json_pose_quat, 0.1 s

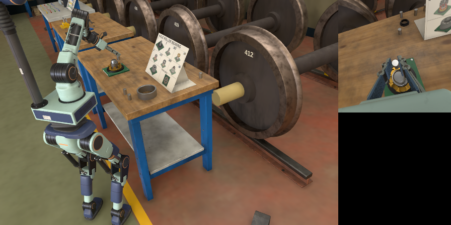R 714 84 981, 53 -47 -71, -67 -75 0, 23. Base. Camera -1047 -1024 1730, 77 32 -55, 33 -94 -9
{"arm": {"position": [0.714, 0.084, 0.981], "rotation": [0.135, 0.863, -0.331, 0.358], "gripper": 0.023}, "base": [0.000, 0.000, 0.000]}

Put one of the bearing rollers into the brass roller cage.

{"arm": {"position": [0.714, 0.084, 0.975], "rotation": [0.138, 0.862, -0.329, 0.359], "gripper": 0.000}}
